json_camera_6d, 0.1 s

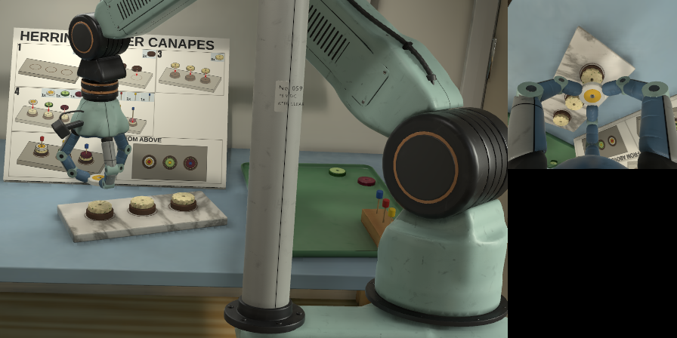R -259 23 1424, -6 94 34, -46 -33 83, 32, tips 0 -24 132, 21 11 132, -20 11 132. Base. Camera 604, 7 -94 -34
{"arm": {"position": [-0.259, 0.023, 1.424], "rotation": [-0.887, 0.103, -0.449, -0.457, -0.329, 0.826], "gripper": 0.032, "thumb": [0.000, -0.024, 0.132], "index": [0.021, 0.011, 0.132], "middle": [-0.020, 0.011, 0.132]}, "base": [0.000, 0.000, 0.000]}

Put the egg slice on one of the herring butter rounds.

{"arm": {"position": [-0.260, 0.022, 1.424], "rotation": [-0.887, 0.104, -0.449, -0.457, -0.330, 0.826], "gripper": 0.017, "thumb": [0.000, -0.020, 0.130], "index": [0.016, 0.008, 0.129], "middle": [-0.014, 0.008, 0.129]}, "base": [0.000, 0.000, 0.000]}
